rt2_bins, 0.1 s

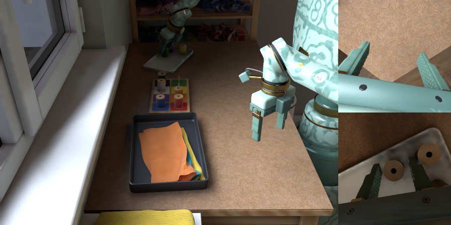R 492 -554 38, 28 -34 -90, -77 -63 -1, 45. L 359 243 127, -1 1 -100, -92 -40 0, 80. Base. Camera 761 990 715, -15 -83 -54, -98 20 -3

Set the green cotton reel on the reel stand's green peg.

0 128 127 127 128 128 128 150 128 128 128 128 128 128 70 128 128 128
